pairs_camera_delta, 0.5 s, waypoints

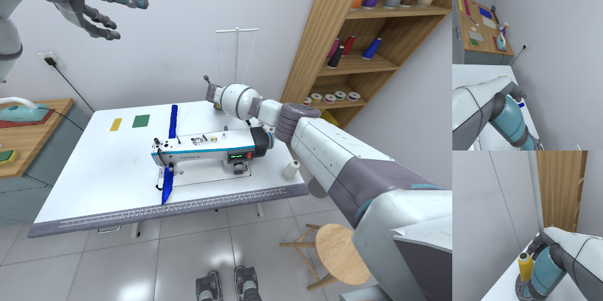R -36 -358 1004, -32 -3 95, 88 -38 29, 65, tips 21 15 153, 29 101 154, 6 101 154. L -262 -346 388, 46 -37 80, 86 -1 -50, 119, tips 21 14 152, 30 -130 154, 6 -130 154. Base. Head -10 54. Camera 716, 0 -59 -81

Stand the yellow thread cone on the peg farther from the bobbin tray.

R: position x=+2 y=+0 z=-6 rotation rx=+0.1 ry=-0.2 rz=-0.6 grip=+17 thumb thumb_x=+0 thumb_y=-8 thumb_z=+0 index index_x=+0 index_y=+8 index_z=+0 middle middle_x=+0 middle_y=+10 middle_z=+0 | L: position x=+0 y=+0 z=+1 rotation rx=+0.4 ry=-0.1 rz=-0.1 thumb thumb_x=+0 thumb_y=+0 thumb_z=+0 | base forward=+0 left=+0 turn_left=+0.0 | head pan=-0.1 tilt=+0.0
